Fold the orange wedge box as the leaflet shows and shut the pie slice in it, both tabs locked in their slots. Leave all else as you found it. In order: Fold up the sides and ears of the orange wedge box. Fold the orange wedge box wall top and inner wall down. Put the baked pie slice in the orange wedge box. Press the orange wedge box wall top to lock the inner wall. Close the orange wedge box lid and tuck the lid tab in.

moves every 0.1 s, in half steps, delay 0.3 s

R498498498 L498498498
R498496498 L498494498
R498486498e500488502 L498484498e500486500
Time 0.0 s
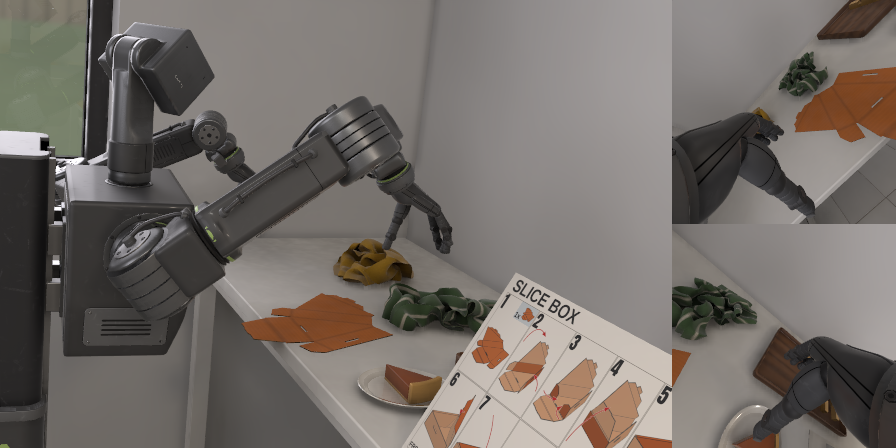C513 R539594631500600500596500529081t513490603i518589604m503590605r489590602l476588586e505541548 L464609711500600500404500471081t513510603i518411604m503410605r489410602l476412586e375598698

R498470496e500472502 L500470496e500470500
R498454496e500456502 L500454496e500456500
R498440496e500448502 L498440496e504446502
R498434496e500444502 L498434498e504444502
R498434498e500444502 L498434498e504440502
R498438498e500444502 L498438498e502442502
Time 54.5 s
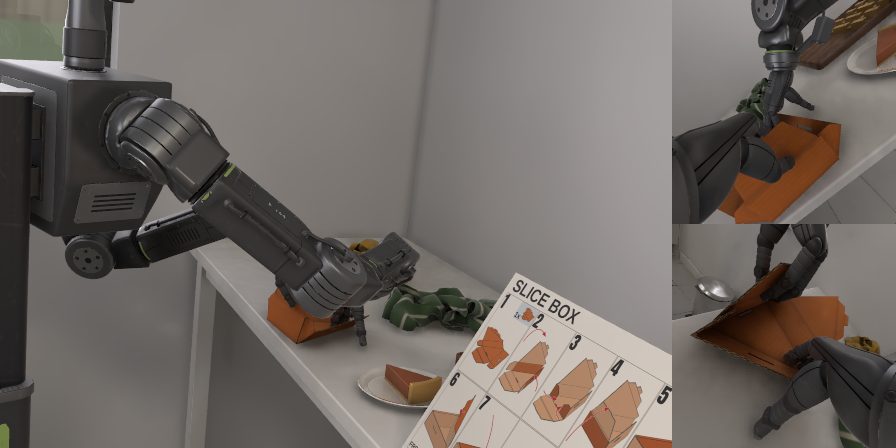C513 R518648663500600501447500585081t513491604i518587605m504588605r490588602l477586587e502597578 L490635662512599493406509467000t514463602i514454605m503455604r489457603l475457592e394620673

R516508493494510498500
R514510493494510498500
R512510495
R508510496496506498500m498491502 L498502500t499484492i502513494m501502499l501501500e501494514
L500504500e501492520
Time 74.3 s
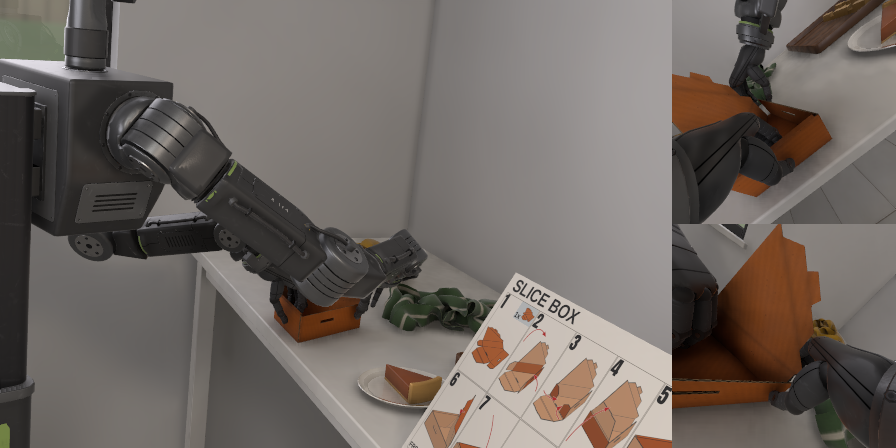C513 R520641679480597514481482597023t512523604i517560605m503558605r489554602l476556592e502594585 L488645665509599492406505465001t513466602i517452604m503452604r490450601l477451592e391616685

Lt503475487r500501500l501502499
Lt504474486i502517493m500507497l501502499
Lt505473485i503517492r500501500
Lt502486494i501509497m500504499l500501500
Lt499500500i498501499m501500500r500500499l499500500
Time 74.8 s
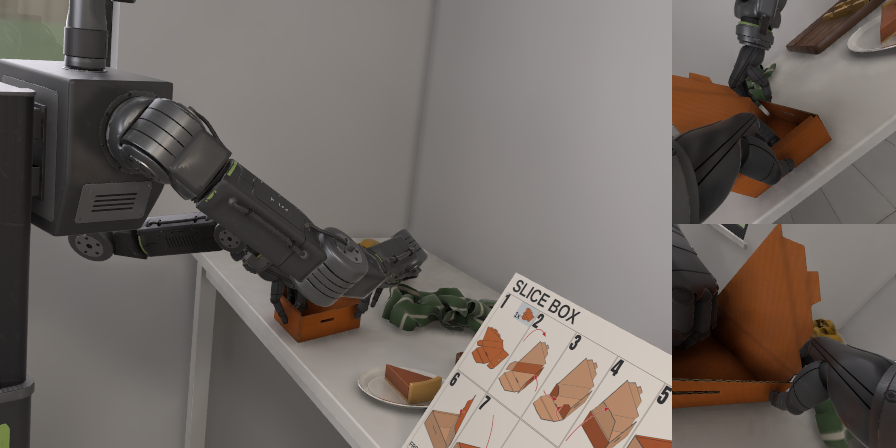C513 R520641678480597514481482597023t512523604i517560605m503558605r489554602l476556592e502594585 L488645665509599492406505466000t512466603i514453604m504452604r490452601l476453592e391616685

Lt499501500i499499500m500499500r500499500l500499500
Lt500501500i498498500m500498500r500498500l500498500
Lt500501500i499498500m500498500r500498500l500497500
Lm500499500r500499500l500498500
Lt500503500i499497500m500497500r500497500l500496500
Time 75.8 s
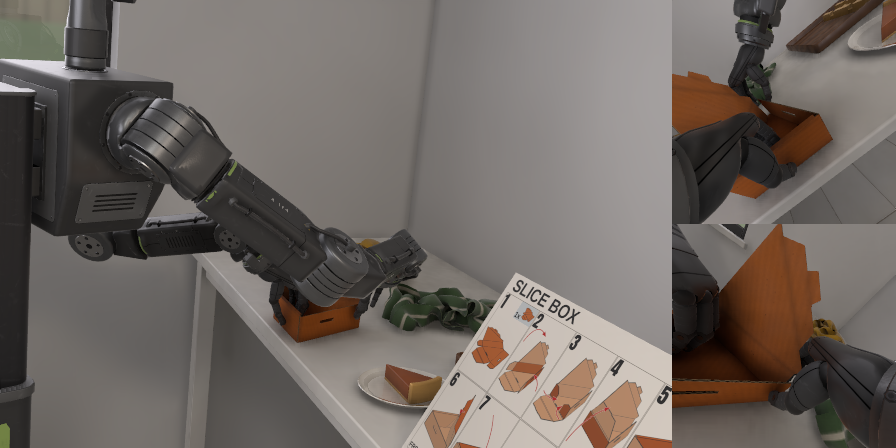C513 R520641679480597514481482597023t512523604i517560605m503558605r489554602l476556592e502594585 L488645665509599492406505465011t512472603i513449604m504448604r490448601l476447592e391616685

Lt501506501i502494500m500495500r500495501l500495500
L498498500i502495500m500496500
L500496500t500506500i502494500m500495500r500495500l500496500
L500494500t500504500m500496500r500496500l500497500
L500490500t500504500i501497500r500497500l500497500
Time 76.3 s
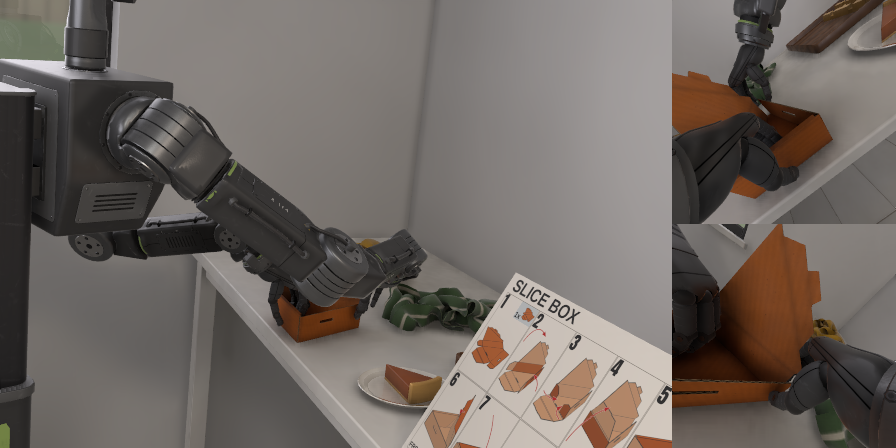C513 R520641679480597514481482597023t512523604i517560605m503558605r489554602l476556592e502594585 L488645665509599492406505465023t513478604i516443605m504443605r490442602l476440592e391616685

L500480500500502500500i500498500m500498500r500498500
L498472502500504500500t500502500i500498500m500498500r500498500l500498500
L498468502
L496464500500504500500t500501500i500499500e511488517
L496460500l500499500
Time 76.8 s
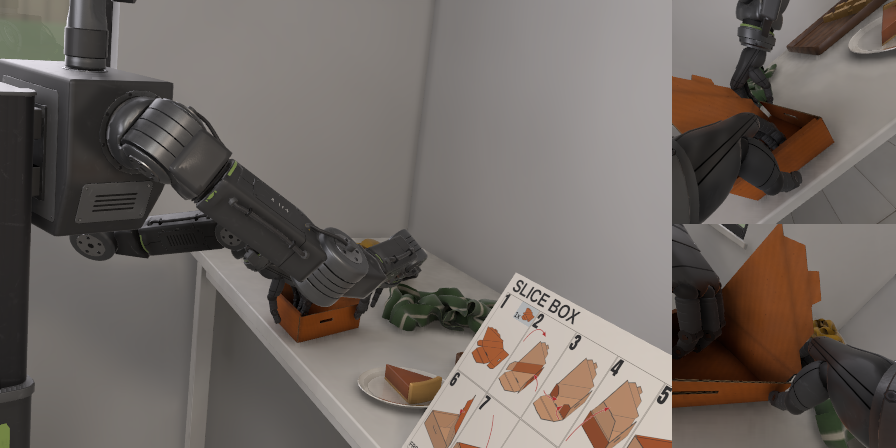C513 R520641679480597514481482597023t512523604i517560605m503558605r489554602l476556592e502594585 L488642665509599492406505466032t512483604i518438605m504438605r490438602l477436592e392615685

L496454498t500501500i500499500m500499500r500499500
L494448498
L494454498
hold
hold
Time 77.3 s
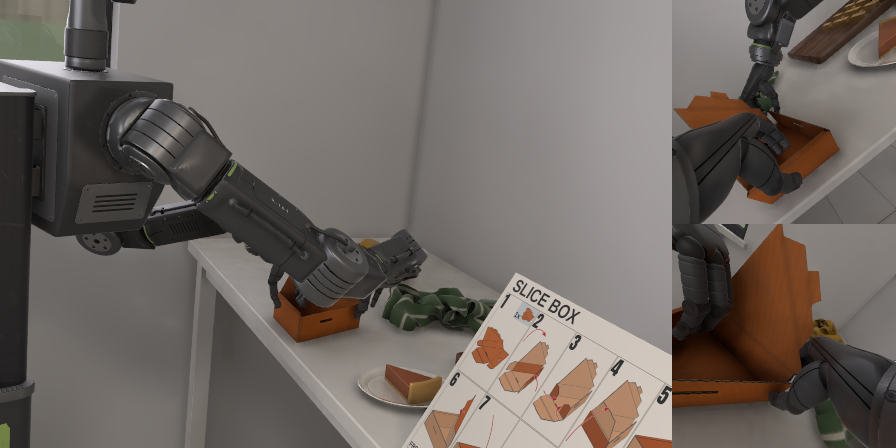C513 R520641679480597514481482597023t512523604i517560605m503557605r489554602l476556592e502595585 L488634665508599491405505468035t512484604i518437605m504437605r490436602l477435592e394613688

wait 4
L498498498
hold
L498496498
L498498498
hold
hold
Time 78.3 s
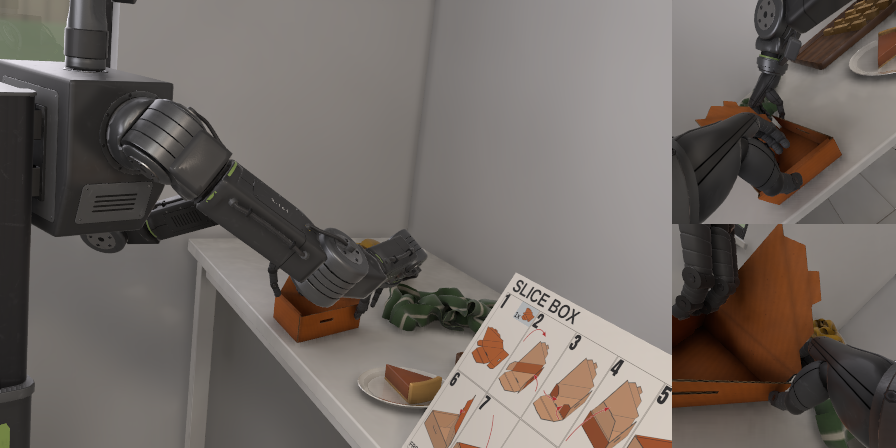C513 R520641679480597514481482597023t512523604i517560605m503558605r489554602l476556592e502595585 L488630665508599491405505468035t512484604i518437605m504436605r490436602l477435592e395612689

Ri501500500 L484460495t500502500i500499500m500499500r500499500l500498500e515438573
Rt499500500i500499500 L468424493t500504500i500497500m500497500r500497500l500496500e528372627
R500498500t500499500i500501500m500501500r500501500l500501500 L464400502500500502500i500496500m500497500r500496500e537322650
R502498502 L469398517500498508500e539314622
R504498502t500499500m500502500r500502500l500502500 L488398536499494514500t500505500i500495500m500495500r500495500l501497500e538324586
R508494504m500501500r500501500l500501500 L508398550499492520500t500503500i500498500m500497500r500498500l500498500e538338556
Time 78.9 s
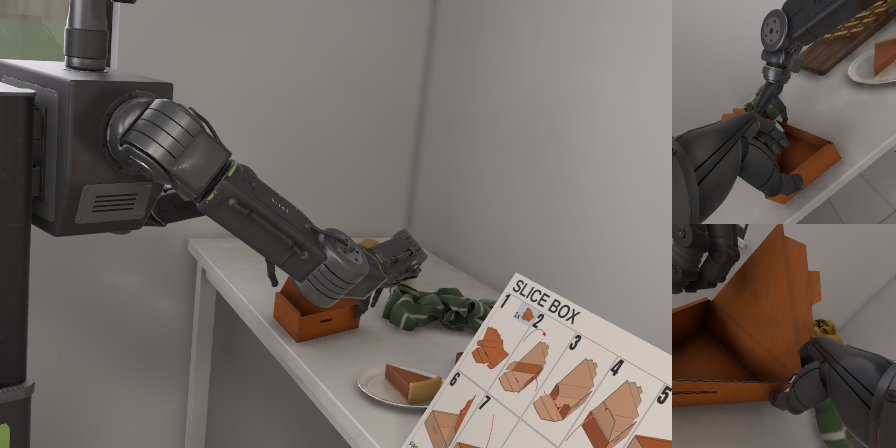C513 R520641679480597514481482597024t512523604i518560606m503558605r489554602l476556592e502595585 L485621663509599492405506468041t512487604i518434605m503434605r490433602l477431592e399598703

R516488509t500493500i500505500m500506500r500509500l500509500 L523398561499490522500t500507500i500494500m500493500r500494500l500494500e534342538
R523478513t501496500i500502500m500502500r500506500l500506500 L531402563499490522500t500506500i500494500m500494500r500494500l500494499e531350521
R528464511t501491500i500507500m500507500r500509500l501509500 L524428547499492516500e522394509
R530448503t501497500i500502500m500502500r500503500l501503500 Le510444502
R535422488t500493500i500506500m500507500r500507500l500507500 L502484508
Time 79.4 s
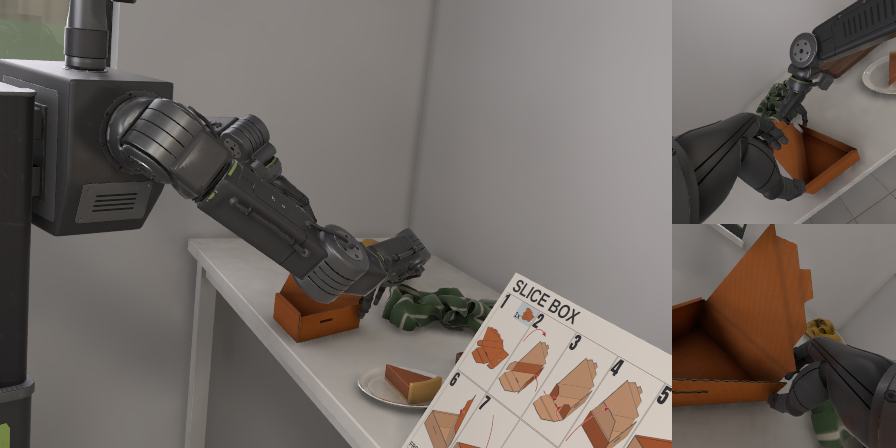C513 R523640680479597514481482597033t512518604i518564606m503562605r489561602l476563592e502593588 L486602673498600492407495463055t512494604i518427605m503427605r490426602l477424591e406564716

R539396472t500497500i500501500m500502500r500502500l500502500 L498494500500500500500l499497499
R538386452t500493500i500506500m500506500r500507500l500507500e536454458
R531394431t500497500i500501500m500502500r500502500l500502500e537458440
R522408411t500493500i500506500m500507500r500507500l501503500
R513418398t500497500i500502500m500502500r500503500
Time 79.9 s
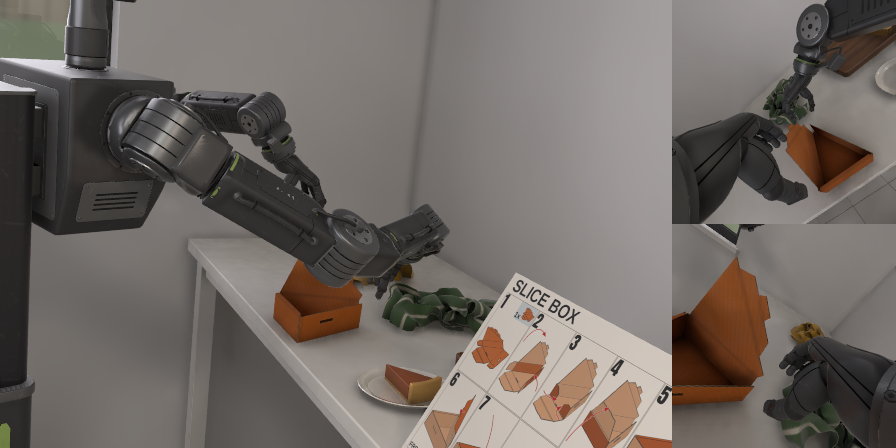C513 R531624678480597514481482597046t513511604i518570606m503569605r489569602l477571592e507586586 L488597677494599491408491462059t512497604i518425605m503425605r490424602l477425592e407557717

R503422394504504500500t500493500i500506500m500507500r500507500l500507498
R493424394506508498500t500497500i500502500m500503500r500503500l499505498
R485422395512514497500t500494500i500505500m500506500r500506500l499507497
R479420397514518495500t500497500m500503500r500503500
R473418399516520493500t500495500i500505500m500505500r500505500l500506498
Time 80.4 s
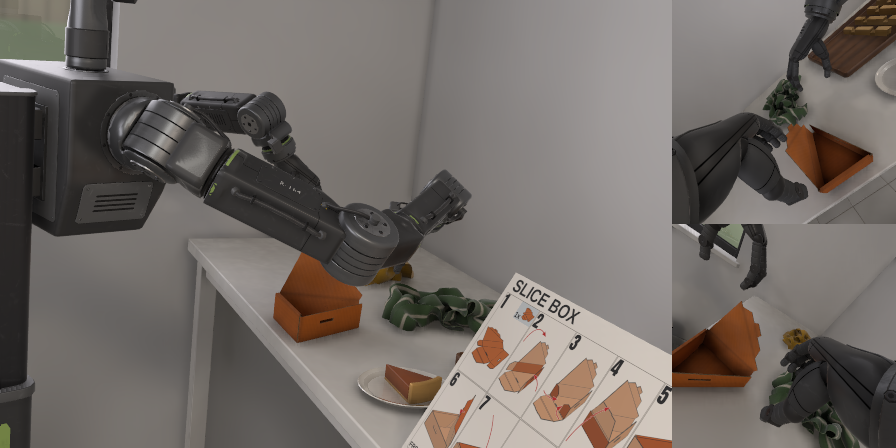C513 R534607658481597516483480597061t513503605i518576606m503576605r489577602l477576591e511580565 L488597676494599491408491462059t512497604i518425605m503425605r490424602l477424591e407557717

R468418400518520493500l499505498
R466416402518520493500t500496500i500503500m500504500r500504500l499505498
R462416404518520493500t500497500i500503500m500503500r500503500l500504498
R460416406518520493500t500497500i500503500m500503500r500503500
R458416408518518493500t500497499i500503499m500503500r500503500l500502499
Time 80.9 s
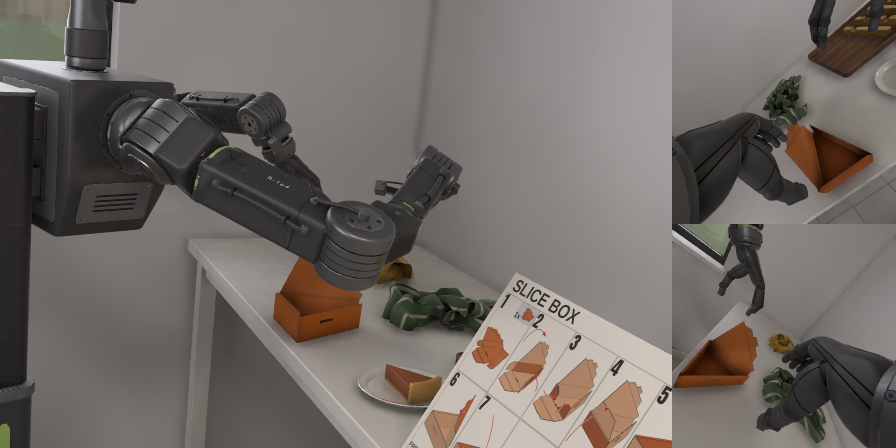C513 R530590638490595530496469595074t512496605i518583606m503582605r489583602l476582589e507571537 L488597676494599491408491462059t512497604i518425605m503425605r490424602l477424591e407557717

R456416408516518495500t500497499i500502499m501503500r500503500l500502499e407316396
R458416408516520493500t500497499i500503499m501503500r500503500l500503499e388330413
R462416406518522493500t500497499i500505498m500503500r500503500l500503498e375382422
R468422408518522493500e377442430
R477444433514516497500e410482450
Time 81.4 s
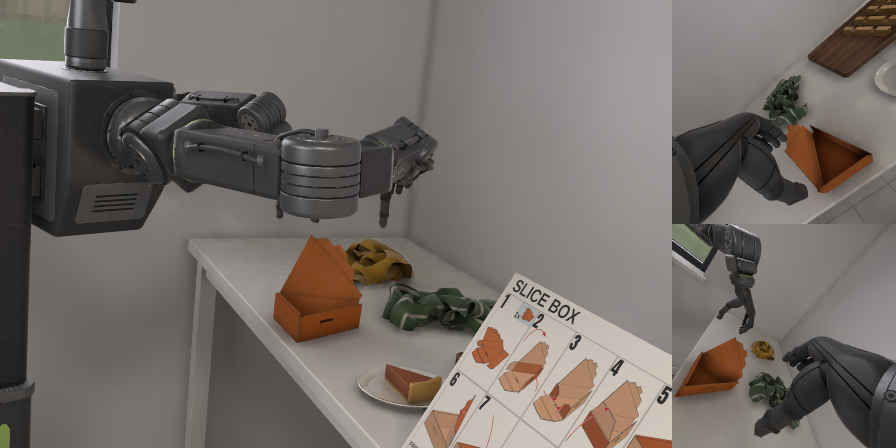C513 R522573619501591542506458590081t512492604i518584606m504587605r489588602l477586587e490540513 L488597676494599491408491462059t512497604i518425605m503425605r490424602l477424591e407557717

R486470461m500501500e451502472
R495488486
hold
hold
hold
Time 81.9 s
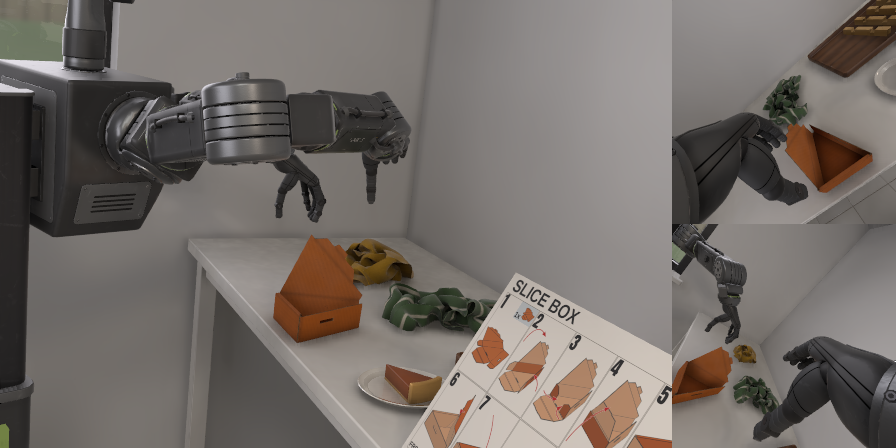C513 R518562607508586550513450585081t512490603i518586605m503589605r489590602l477586587e473533503 L488596676494599492408491462059t512497604i518425605m503425605r490424602l477424591e407557717

hold
hold
R494498500 L496498502
L496498502
hold
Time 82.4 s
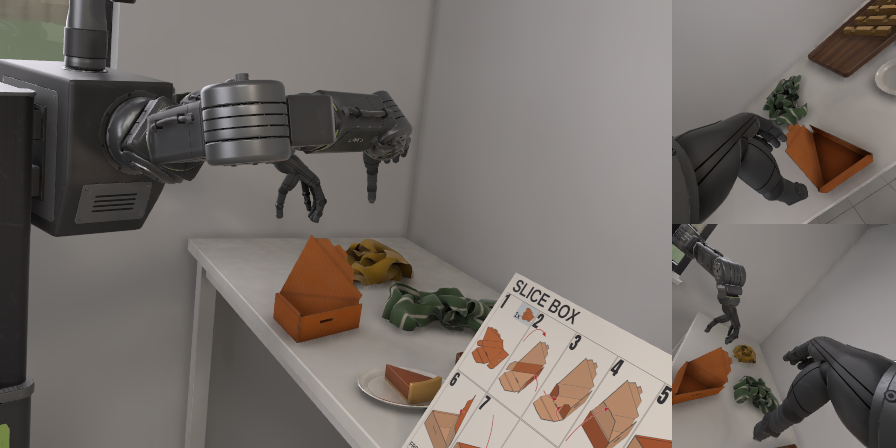C513 R518562607508587550514450585081t512490603i518586605m503590605r489590602l477586587e473533503 L488596676494599492408491462059t512497604i518425605m503425605r490424602l477424591e407557717

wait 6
R496498500 Lt501501500i500499500
Lt501503501i499496501m500510498r500504499l500499500
Lt500508500i497491500m500528486r500520494l501512502
Lt500511500i496489499m501534470r501538476l504535493
Lt500510499i496492498m502524465r502535463l505543472
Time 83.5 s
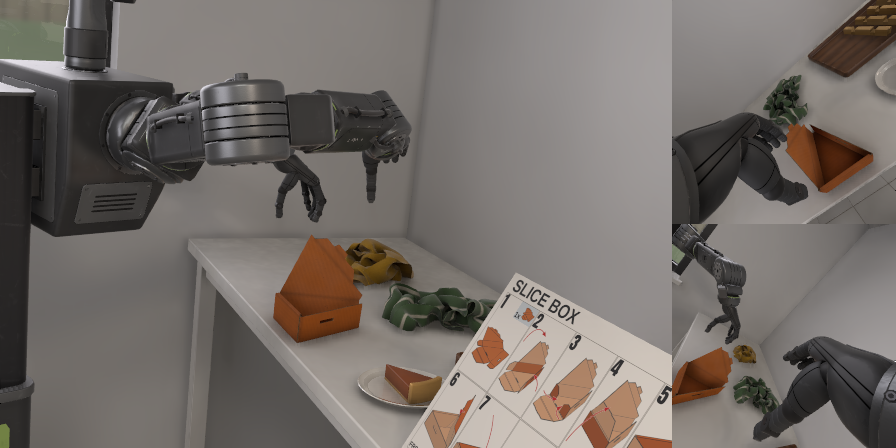C513 R518562607508587550514450585081t512490603i518586605m503590605r489590602l477587586e473532503 L487596677494599492408491462060t513497604i518424605m503425605r490424602l477424591e407557717

Lm501511477r502519466l503527459
Lr501505481l501507468
Li500499500m500502494l499497487
Lr500500495l500499496
Lr500500496
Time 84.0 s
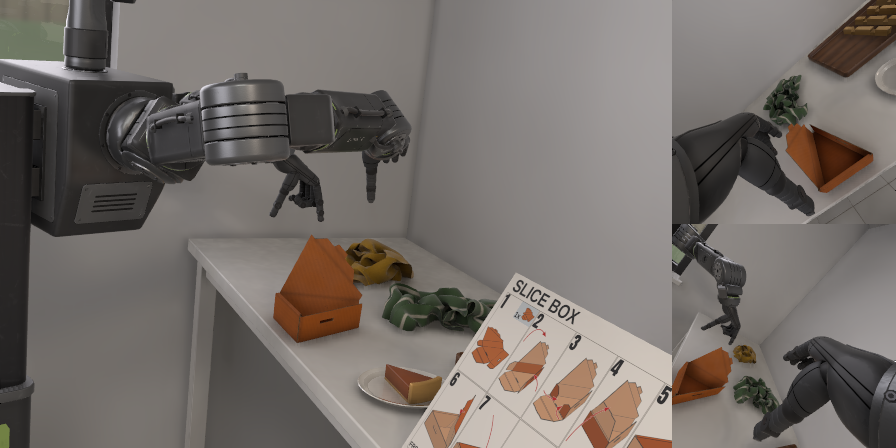C513 R518562607508587550514450585081t512490603i518586605m503590605r489590602l477587586e473532503 L487596677494599492408491462060t513510603i513412604m505463568r492466563l482469558e407557717

hold
hold
hold
Rt502501501i500504499
Rt522514502i501507497m500505499r500502499
Rt545540494i502520489m500515497r499509496l498503498
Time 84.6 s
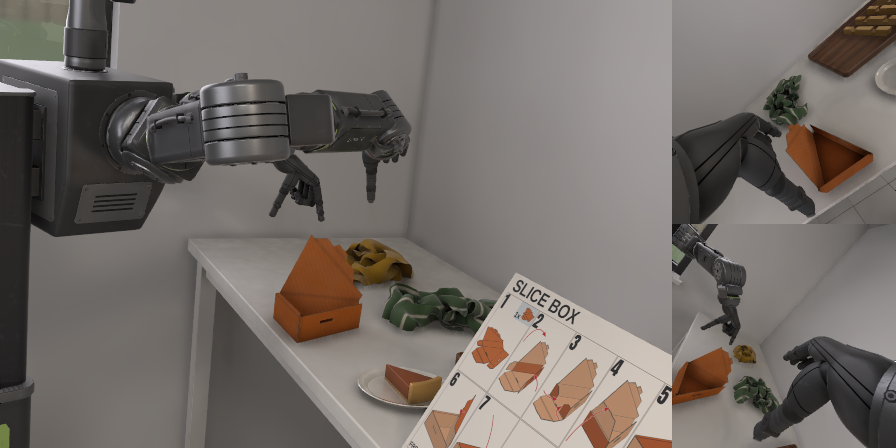C513 R518562607508587550514450585081t512490603i518587605m503590605r489590602l477587586e473532503 L487596677494599492408491462060t513510603i513411604m505464563r492467556l482467551e407557717

Rt547563478i503524484m500528490r498515493l495508494
Rt522574463i503522484m500527487r497526484l492513489
Rt490562464m501521485r497519487l492515486
Rt479536479m501512489l494508491
Rt492510493i501501499m500505495r499503497l497503496
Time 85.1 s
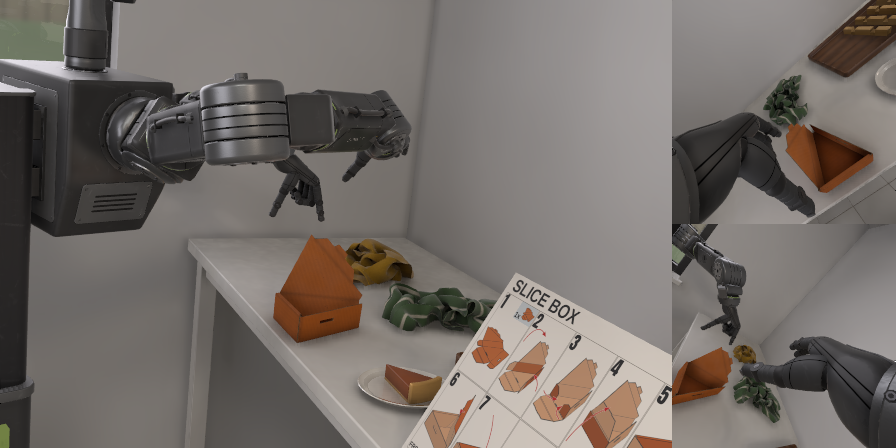C513 R518562607508587550514450585051t568551584i521613590m503617597r487607594l473593582e473532503 L487596677494599492408491462060t513510603i513411604m505464563r492467556l482468551e407557717

Rt497499503i501496504m500486511r500497503
Rt495491511i502487510m500444519r502464516l501486510
Rt486487514i503485511m501413492r505424502l507454513
Rt480486510i502482511m501427455r506422463l513434489
Rt484490505i501488507r504454450l511449463
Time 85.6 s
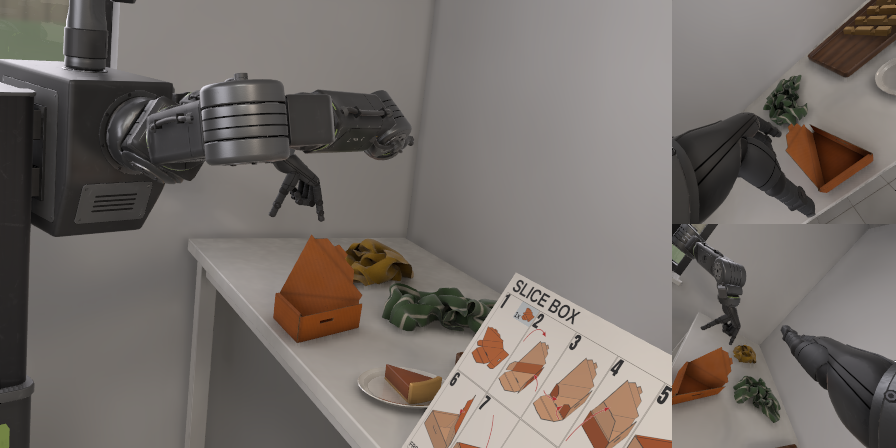C513 R518562607508587550514450585015t549581569i523612590m504606602r486607594l467598577e473532503 L487596677494599492408491462060t513510603i513411604m505464563r492467556l482468551e407557717

Rt491494503i499491505l509478463
Rt496497501l503497482
Rt499498501m500501495r500501495l501500495
Rt499499500i500499500l500501496 B501498498
Rt500499500l500501497 B506491491
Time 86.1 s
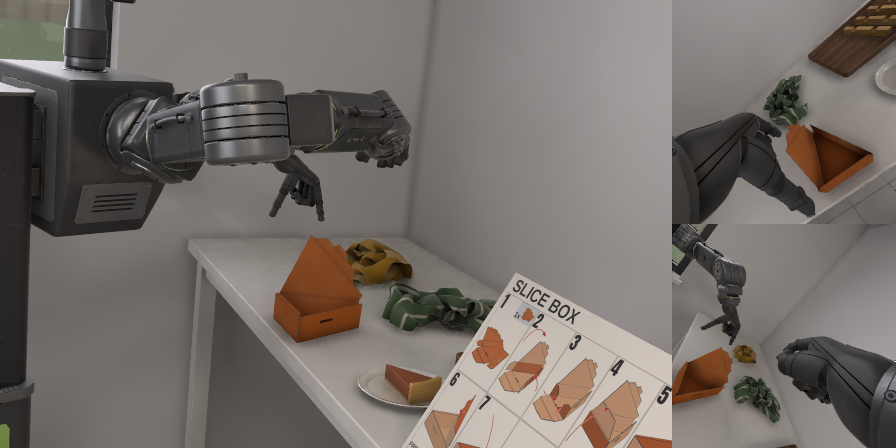C513 R518562607508587550514450585000t528567580i524593602m505533557r492531552l481531550e473532503 L487596677494599492408491462060t513510603i513411604m505464563r492467556l482467551e407557717

B513480481
B520469470
B526459460
B530451453
B532447449
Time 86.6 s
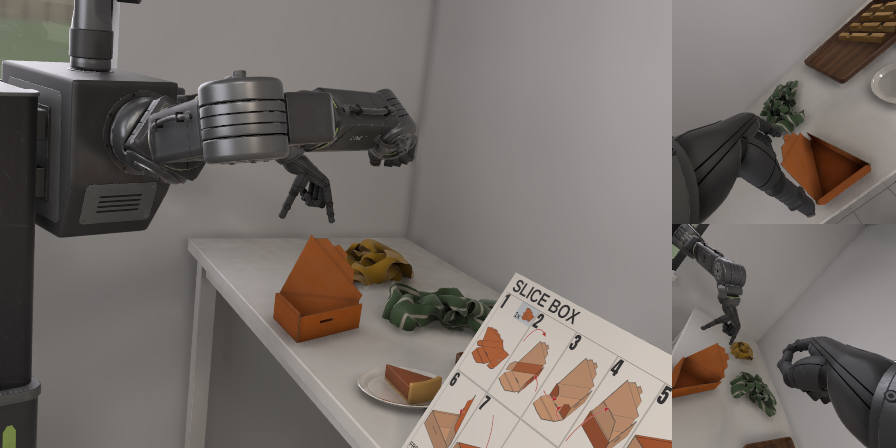C513 R525561599511587549518450585000t528566580i524592602m505534553r492532549l481532546e477533497 L498596670494599491406492466060t513510603i513411604m505464563r492467556l482468551e422557713

B533446447
B532448449
B529452454
B524460462
B519470471
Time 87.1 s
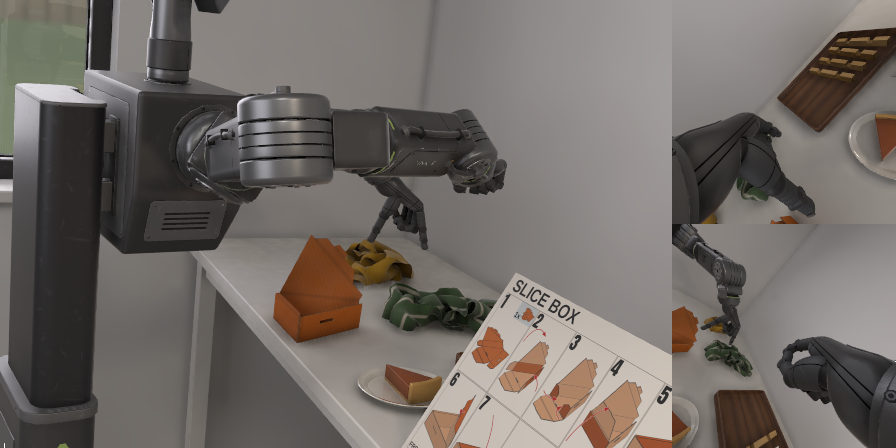C513 R555562563519587546533450580000t528566580i524592602m505534553r492532549l481532546e486532472 L541597637492599493402491484060t513510603i513411604m505464563r492467556l482468551e472557695

B512482482
hold
hold
L492498506
hold
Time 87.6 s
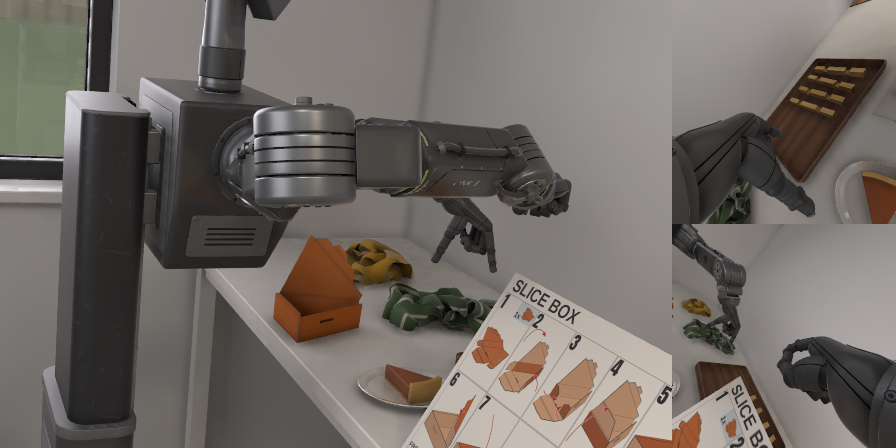C513 R567562543523586545540450576000t528566580i524592602m505534553r492532549l481532546e490532459 L560597618491599494401491493060t513510603i513411604m505464563r492467556l482468551e496557683

hold
hold
hold
hold
hold
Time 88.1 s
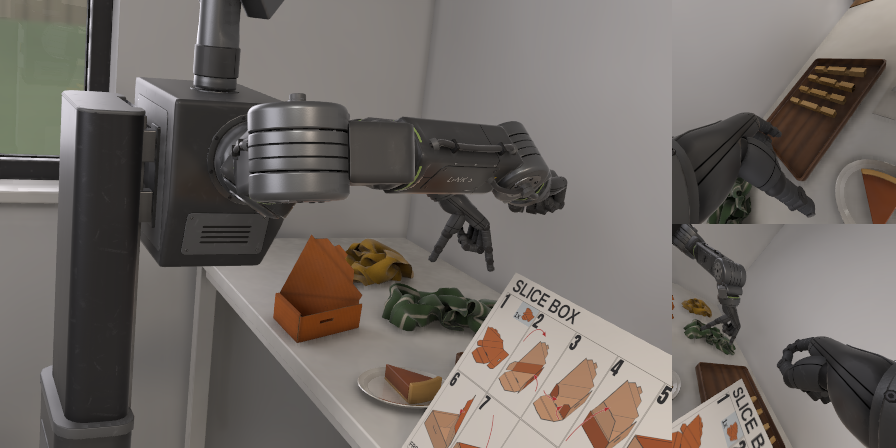C513 R566562543523587545540450577000t528566580i524592602m505534553r492532549l481532546e490533460 L559597619491599494401491493060t513510603i513411604m505464563r492467556l482468551e496557683

hold
hold
L496502496500516500500t500499500i500501500e496486506
L490506494500532500500e491468512
L486508491500544500500e487474515
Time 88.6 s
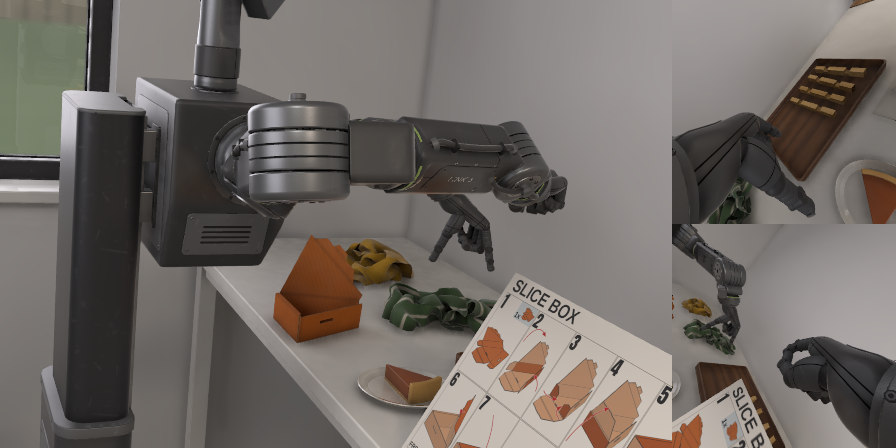C513 R566562544523587544540450577000t528566580i524592602m505534553r492532549l481532546e490532460 L559596619491599494401491493060t513510603i513411604m505464563r492467556l482468551e496557683

L484508491500548500500e489486512
L486508489498550500500i500497499e492500508
L487510487498550500500i500498499
L487510487498550500500
L487510487500550500500t500499501
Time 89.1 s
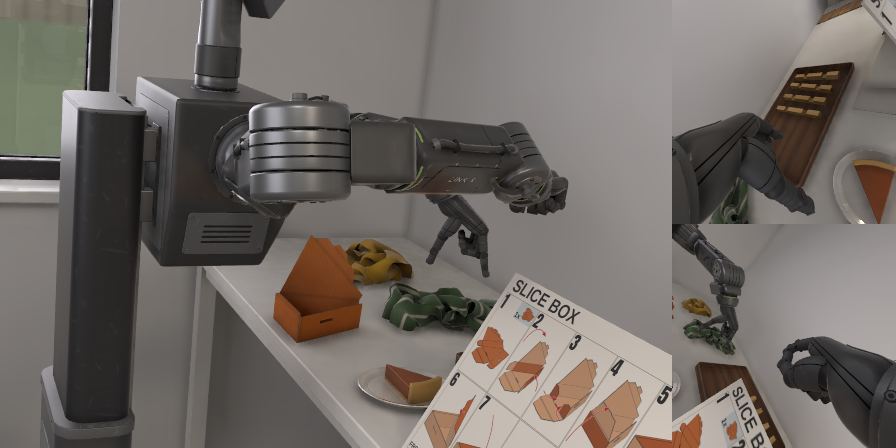C513 R566562544523587544540450577000t528566580i524592602m505534553r492532549l481532546e490532460 L557598617490599497403491521057t513509603i513415605m505464563r492467556l482467551e494553685

L487508487500550500500
L485508487500550500500i500497499
L485508487498550500500
L485508487498550500500t500499500i500498499
L487508487498550500500
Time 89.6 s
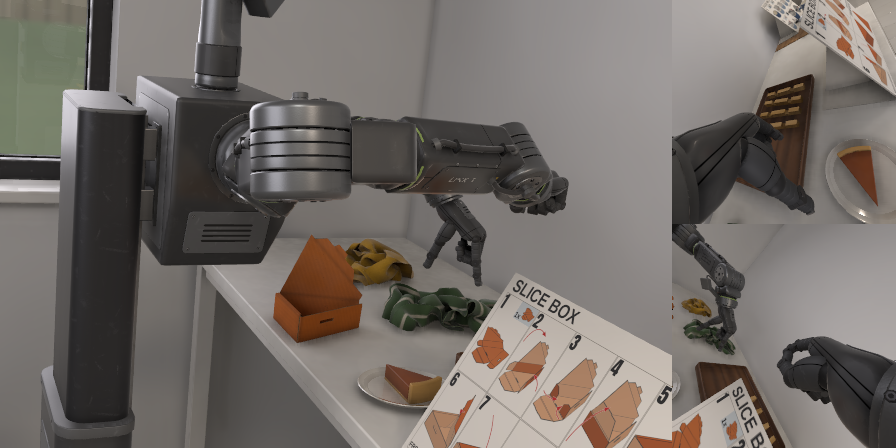C513 R566562544523587544540450577000t528566580i524592602m505534553r492532549l481532546e490532460 L555600615489599501416491554055t513508604i513417606m505464563r492467556l482467551e493555686

L486508489500550500500t500499500
L486510489500550498500
L484510489500550500500i500497499
L485510487500550500500
L487508487500550500500t500499500i500498499
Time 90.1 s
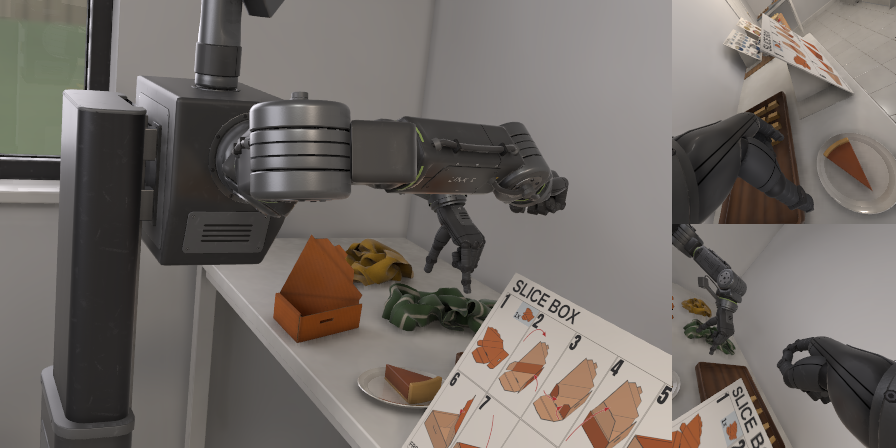C513 R566562544523587544540450577000t528566580i524592602m505534553r492532549l481532546e490532460 L552602612490599504440491580053t513507604i513418606m505464563r492467556l482467551e494558685

L487510487500550500500
L487510487500550500500t500498500e517506481
L486510489500550500500t500499500
L486508489500550500500i500497499
L486510489500550500500e519498477
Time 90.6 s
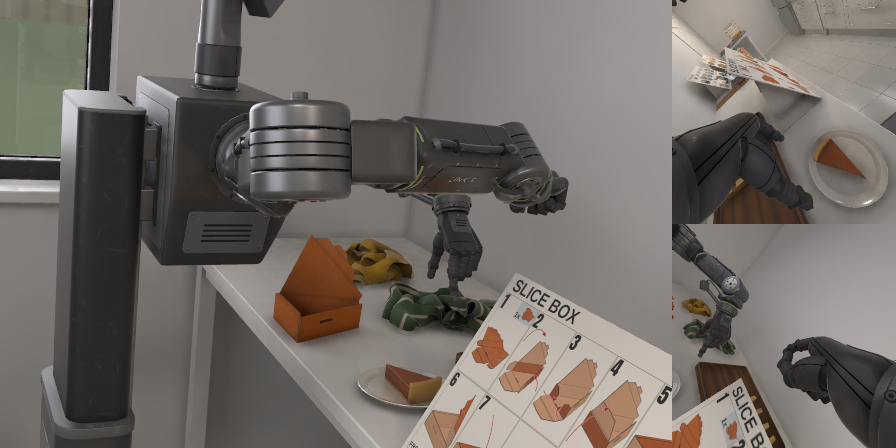C513 R566562544523587544540450577000t528566580i524592602m505534553r492532549l481532546e490532460 L550605610492599507472491596051t513505604i513420606m505464563r492467556l482467551e497561681

L486510489500550500500t500499500e521480477
L486510489500550500500i499497499e523468475
L486510489500550500500e525462471
L488512491500550500500t500496501i500498500r500500499l500500499e523460471
L488512491500550500500t500490502i500504501m500500498r500500498l500500498e526458467
